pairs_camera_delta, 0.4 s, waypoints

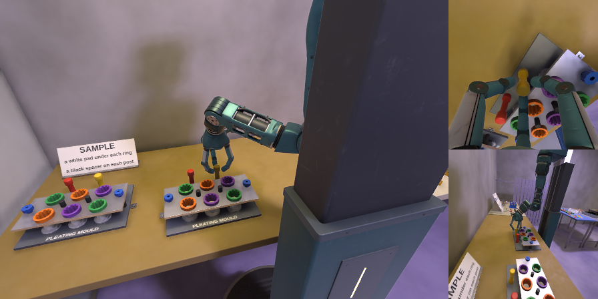R -27 63 761, 3 87 49, 28 46 -84, 32, tips 0 -25 152, 21 12 152, -21 12 152. Base. Camera 511, -3 -87 -49

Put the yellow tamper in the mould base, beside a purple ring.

position x=-1 y=-35 z=-20 grip=+39 thumb thumb_x=+0 thumb_y=-22 thumb_z=+0 index index_x=+19 index_y=+11 index_z=+0 middle middle_x=-19 middle_y=+11 middle_z=+0 | base forward=+0 left=+0 turn_left=+0.0
